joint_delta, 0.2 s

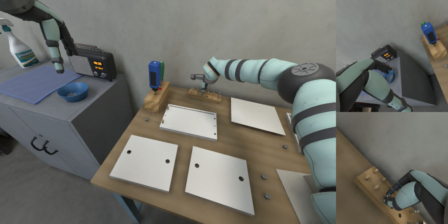R joints 106 57 -113 59 -108 56 -132, 712 -367 42, -1 1 -100, 87 -50 -1, 0, tips 13 30 104, 14 46 105, 5 37 58. L joints 118 61 -61 99 124 -119 104, 522 123 317, 0 0 -100, -100 0 0, 81, tips 13 10 103, 18 -89 104, 3 -90 105. Torso joints 195. Base. Head -14 32. Camera 179 -22 440, 71 -20 -68, -24 -97 5

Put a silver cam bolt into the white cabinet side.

R504502500502501503497500t500503499i500497499m500500499 B500500500
